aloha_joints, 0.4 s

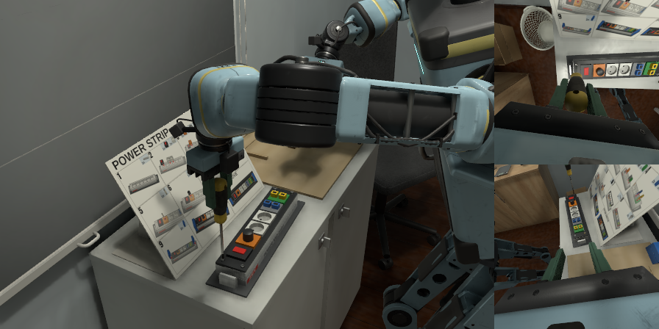R joints 46 93 -45 128 -51 41 -64, 359 -271 250, 21 76 -62, 96 -27 0, 46. L joints 125 33 -119 98 -77 69 30, 500 175 218, 1 -1 -100, -48 -88 0, 33. Torso joints 472. Base. Camera 270 922 753, 19 -84 -51, -98 -21 -2
[2.190, 0.570, -2.080, 1.706, -1.347, 1.198, 0.528, 0.30, 0.807, 1.615, -0.780, 2.231, -0.898, 0.708, -1.118, 0.42, 0.472, 0.000, 0.000, 0.000]

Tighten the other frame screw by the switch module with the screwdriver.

[2.241, 0.540, -2.156, 1.705, -1.305, 1.151, 1.382, 0.00, 0.806, 1.613, -0.780, 2.230, -0.900, 0.708, -1.118, 0.42, 0.473, 0.000, 0.000, 0.000]
